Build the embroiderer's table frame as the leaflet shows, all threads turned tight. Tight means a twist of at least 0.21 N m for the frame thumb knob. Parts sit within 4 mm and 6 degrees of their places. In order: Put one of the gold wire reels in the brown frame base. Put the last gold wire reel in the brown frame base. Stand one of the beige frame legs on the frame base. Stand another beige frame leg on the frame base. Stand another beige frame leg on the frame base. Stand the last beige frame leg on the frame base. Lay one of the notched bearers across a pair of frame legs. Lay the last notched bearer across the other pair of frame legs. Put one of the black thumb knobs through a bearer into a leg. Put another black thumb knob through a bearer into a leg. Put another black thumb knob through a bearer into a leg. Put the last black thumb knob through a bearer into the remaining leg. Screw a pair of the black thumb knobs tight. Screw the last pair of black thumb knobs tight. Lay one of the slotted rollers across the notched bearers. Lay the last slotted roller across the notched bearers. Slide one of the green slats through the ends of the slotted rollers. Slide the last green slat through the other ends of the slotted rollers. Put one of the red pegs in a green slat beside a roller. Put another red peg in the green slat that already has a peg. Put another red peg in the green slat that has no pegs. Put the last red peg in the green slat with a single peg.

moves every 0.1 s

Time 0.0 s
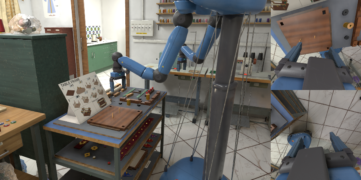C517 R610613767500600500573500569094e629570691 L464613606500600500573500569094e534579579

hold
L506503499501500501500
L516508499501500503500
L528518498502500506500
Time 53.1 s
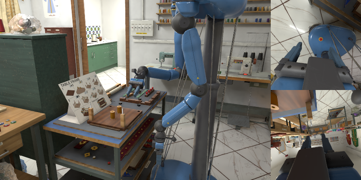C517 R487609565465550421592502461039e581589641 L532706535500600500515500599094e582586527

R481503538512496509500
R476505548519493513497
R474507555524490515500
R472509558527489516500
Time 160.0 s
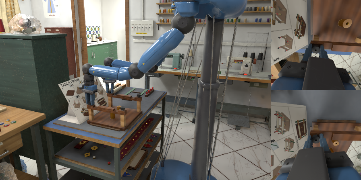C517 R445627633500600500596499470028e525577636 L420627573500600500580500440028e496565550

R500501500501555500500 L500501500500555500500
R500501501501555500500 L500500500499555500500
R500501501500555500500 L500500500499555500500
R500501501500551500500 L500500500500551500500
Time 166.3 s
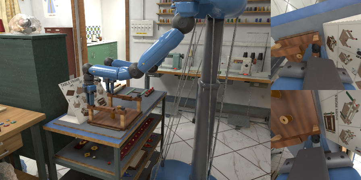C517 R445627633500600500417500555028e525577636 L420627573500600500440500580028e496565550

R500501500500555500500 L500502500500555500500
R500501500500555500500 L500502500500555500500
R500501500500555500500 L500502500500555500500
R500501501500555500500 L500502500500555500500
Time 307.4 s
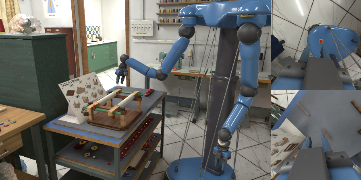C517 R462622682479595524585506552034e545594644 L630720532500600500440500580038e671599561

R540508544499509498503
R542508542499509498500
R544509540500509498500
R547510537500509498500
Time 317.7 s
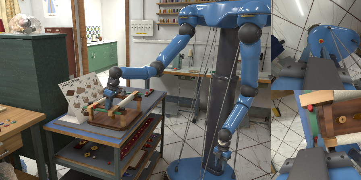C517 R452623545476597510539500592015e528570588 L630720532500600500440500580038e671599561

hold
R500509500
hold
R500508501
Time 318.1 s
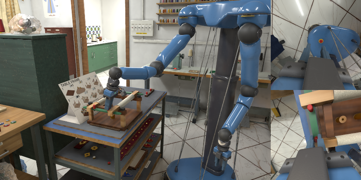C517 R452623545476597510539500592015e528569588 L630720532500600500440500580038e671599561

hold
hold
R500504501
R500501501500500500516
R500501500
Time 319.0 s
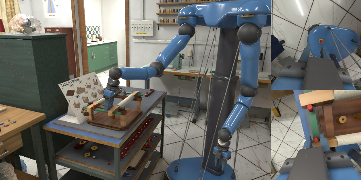C517 R452623545476597510539500592031e529570588 L630720532500600500440500580038e671599561

R500498500
R502488499
R502479500
R498481510500501499500
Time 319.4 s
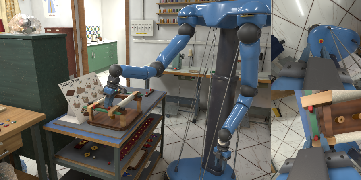C517 R452618545476597510539500592031e529570588 L630720532500600500440500580038e671599561

R492487524501504499500
R486492541501506499500
R482496553501508499500
R482498562501510499500
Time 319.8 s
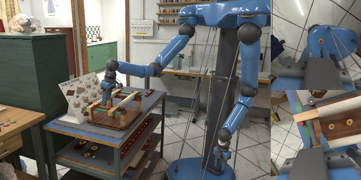C517 R447614561478597513547499588031e526572595 L630720532500600500440500580038e671599561

R484500567501510499503
R487501568501510499500
R491502569502511499500
R495502569502511500500
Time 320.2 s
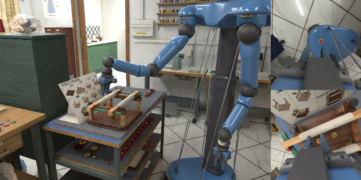C517 R441615592482597518561497579031e524577609 L630720532500600500440500580038e671599561

R498503569502510500500
R501503569502510500500
R505503569502511500500
R509504568502511500500
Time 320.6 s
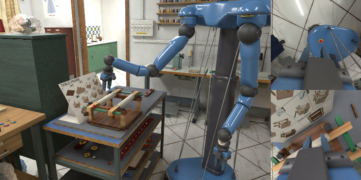C517 R441616623486596522573495568034e525581622 L630720532500600500440500580038e671599561

R513504568503511500500
R517504567503511500500
R519504566503511500500
R523504565503511500500
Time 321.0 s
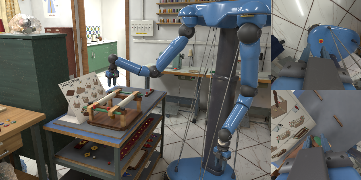C517 R448618653490595528583493555034e530586633 L630720532500600500440500580038e671599561

R527504564503511501500
R531505562503512501500
R534505560503512501503
R538505558504511501500
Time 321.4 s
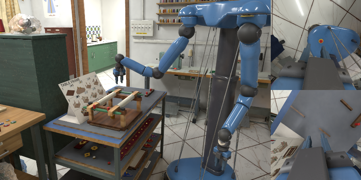C517 R462620681494594533592492539034e539590643 L630720532500600500440500580038e671599561

R541506556504511501500
R544506553504512501500
R547506550504512501500
R550507548504512501500
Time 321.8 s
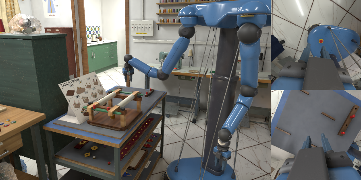C517 R481623705499592539597493521037e550595649 L630720532500600500440500580038e671599561

R553508545504512502500
R556509541505512502500
R558510537505512502500
R559512532505512502500
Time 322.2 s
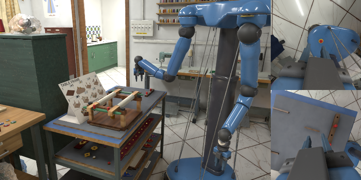C517 R506627724503590544600495503037e563599649 L630720532500600500440500580038e671599561

R558515527505511502500
R549518520504509502500
R538519514503507502500
R523518508502505501500
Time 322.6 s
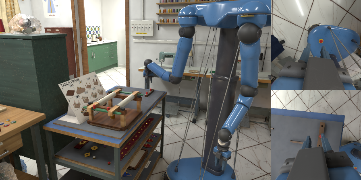C517 R526634733506587548599499489037e573602645 L630720532500600500440500580038e671599561

R510515503
R503509501501501500500
R501504500
hold
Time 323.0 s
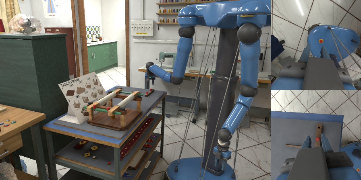C517 R531639734508587549599500486037e575602643 L630720532500600500440500580038e671599561

hold
hold
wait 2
R501508499
R503517499
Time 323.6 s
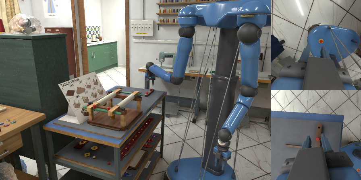C517 R531641734508587549599499486037e575602643 L630720532500600500440500580038e671599561

R503522499
R501522499
R500518500
R500513500
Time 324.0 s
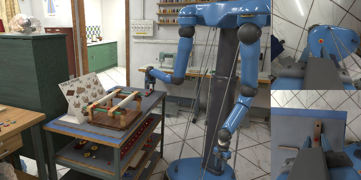C517 R532650734508587549599499486037e576603642 L630720532500600500440500580038e671599561

R500507500
hold
hold
R500499500500500501463
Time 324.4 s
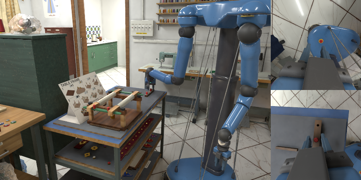C517 R532652734507587549599500486037e576603642 L630720532500600500440500580038e671599561

hold
R500500500500500500500
hold
hold
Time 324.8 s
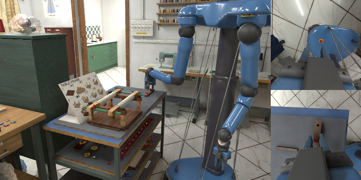C517 R532652734507587549599500486020e576603642 L630720532500600500440500580038e671599561

hold
hold
hold
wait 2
R500488500
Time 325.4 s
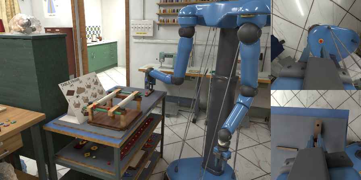C517 R532651734507587549599500486014e576603642 L630720532500600500440500580038e671599561

R499477498500499500500
R494473491499497500500
R488474482498493499500
R479474470497488499500
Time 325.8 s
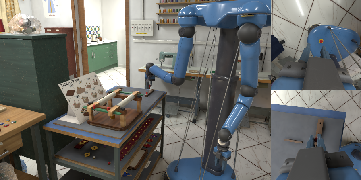C517 R528639728504587548600499494014e577603641 L630720532500600500440500580038e671599561

R471475460496485499500
R467476455495482499500
R466477453495481499500
R465478451496481500500
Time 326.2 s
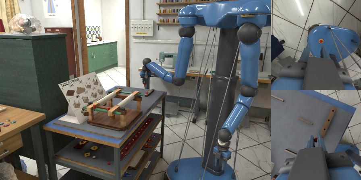C517 R513628708492590542598498521014e577603637 L630720532500600500440500580038e671599561

R465479451497480500500
R465479451497480500500
R465480451498480501500
R464480450499479501500
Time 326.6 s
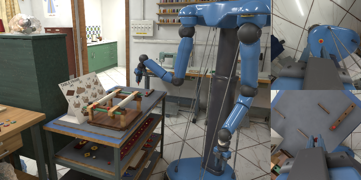C517 R498619686480591536587499550014e575603636 L630720532500600500440500580038e671599561

R464480450499479502500
R463481450500480502500
R463482450501480502500
R463484450501479503500
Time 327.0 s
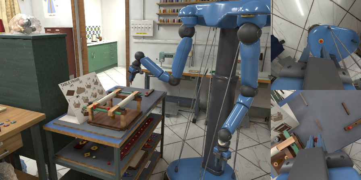C517 R482611663468590528567501574014e568602635 L630720532500600500440500580038e671599561

R465486451501480504500
R468490455502482503500
R471495460502484503500
R477503469502488503500
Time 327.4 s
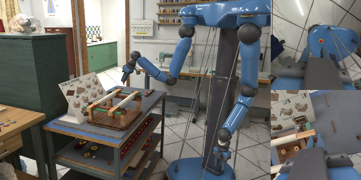C517 R470607646458588522548501588014e561600632 L630720532500600500440500580038e671599561

R484509477502491502500
R491511487501495502500
R496510495500498501500
R499507499
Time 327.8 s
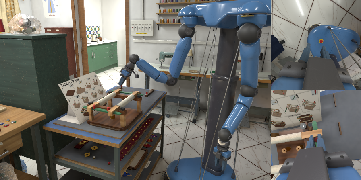C517 R465612639454587520540500592014e561601631 L630720532500600500440500580038e671599561

R500503500
hold
hold
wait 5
R500507500
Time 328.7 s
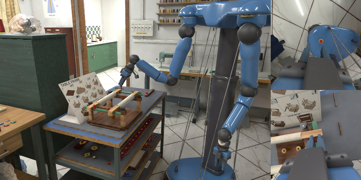C517 R465613639454587520540500592014e562601631 L630720532500600500440500580038e671599561

R499513500
R499512500
R500509500
R500507500
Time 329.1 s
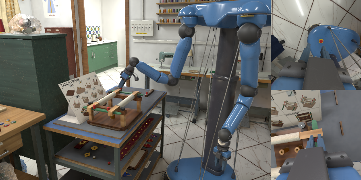C517 R465618640454587520540500592014e564601631 L630720532500600500440500580038e671599561

R500507500
R500508500
R501509500
R500510500
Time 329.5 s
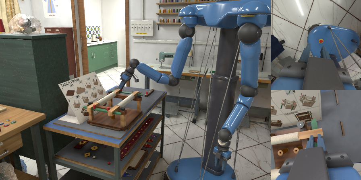C517 R465620640454586520540500592014e565601631 L630720532500600500440500580038e671599561

R500510500
R500509500
R500508500
R500507500
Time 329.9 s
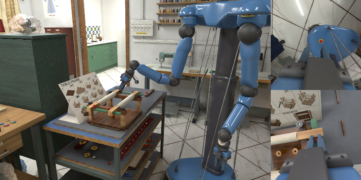C517 R465623640454586520540500592014e566602631 L630720532500600500440500580038e671599561

R500507500500500500500
R500507500
hold
hold
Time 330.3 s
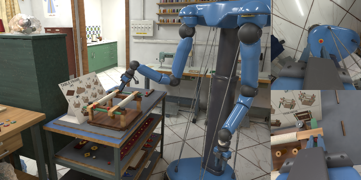C517 R465623640453586520540500592014e567602631 L630720532500600500440500580038e671599561

hold
R500504500
R500501500499500499516
hold
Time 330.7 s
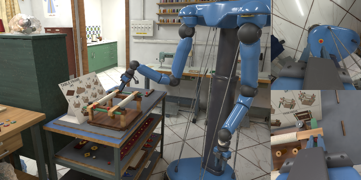C517 R465623640453586520540501592014e566602631 L630720532500600500440500580038e671599561

R500501500500500499500
hold
hold
hold
R501498499
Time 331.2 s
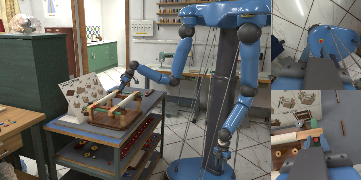C517 R465623640454586520540500592030e566602631 L630720532500600500440500580038e671599561

R503489498500500501500
R505479498
R509475500
R512476503500502500500
